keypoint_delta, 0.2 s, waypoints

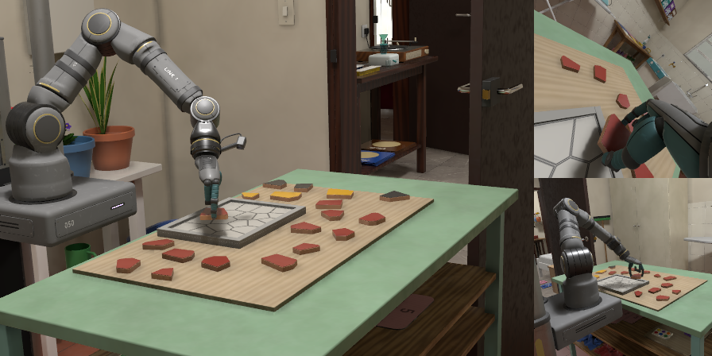R -130 475 1711, 1 100 -2, 1 -2 -100, 32, tips 13 8 104, 13 68 105, 5 38 53. Base. Camera 552, -1 23 97, 100 4 0

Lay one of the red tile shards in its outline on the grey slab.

R476504582506500484488501516t501512499i501488499m500500500 B500500500
